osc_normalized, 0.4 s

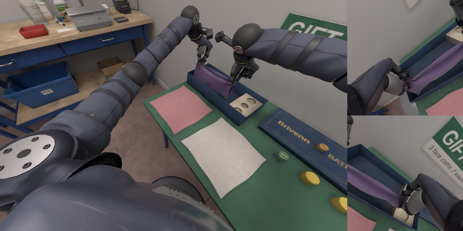R 630 -47 158, -2 1 -100, 87 -49 -2, 4, tips 16 23 124, 21 42 123, 6 42 123, -10 43 56, -22 42 51. L 731 133 156, -2 2 -100, -83 55 2, 2, tips 17 -32 125, 24 -49 125, 6 -49 125, -10 -43 56, -22 -42 51. Base. Camera 117 29 496, 53 24 -81, 41 -91 0

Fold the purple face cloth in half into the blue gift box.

[0.047, -0.028, -0.325, -0.037, -0.040, 0.002, 1.00, 0.000, 0.000, 0.000, 0.000, 0.000, 0.000, 0.000, 0.000, 0.000, 0.000, 0.000, 0.000, 0.000, 0.000, 0.000, 0.040, -0.021, -0.324, -0.027, -0.030, 0.001, 1.00, 0.000, 0.000, 0.000, 0.000, 0.000, 0.000, 0.000, 0.000, 0.000, 0.000, 0.000, 0.000, 0.000, 0.000, 0.000, 0.000, 0.000, 0.000]
